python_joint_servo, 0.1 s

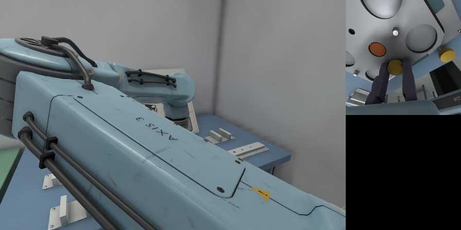R joints -37 73 -80 104 48 93 120, 565 -62 55, -1 1 -100, -53 -85 0, 23. Torso joints 538. Base. Camera 135 170 361, 83 -43 -34, -46 -89 1
arm.servo_j([-0.646, 1.276, -1.402, 1.816, 0.830, 1.620, 2.097])
arm.gripper.move(0.023)
torso.move(0.538)
base.move(0.000, 0.000, 0.000)

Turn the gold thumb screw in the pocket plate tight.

arm.servo_j([-0.655, 1.297, -1.425, 1.819, 0.835, 1.653, 2.200])
arm.gripper.move(0.000)
